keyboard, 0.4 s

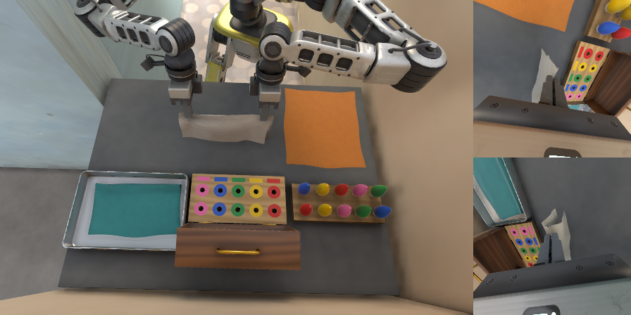R -117 601 371, -1 96 -26, 3 26 96, 2. L 89 601 365, -1 96 -26, -3 -26 -96, 2. Base. Camera 1561, 2 93 37, 100 -2 0

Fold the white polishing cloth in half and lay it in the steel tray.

R> a21 r23 s43 k8 x1 L> a22 r23 s42 k8 x1
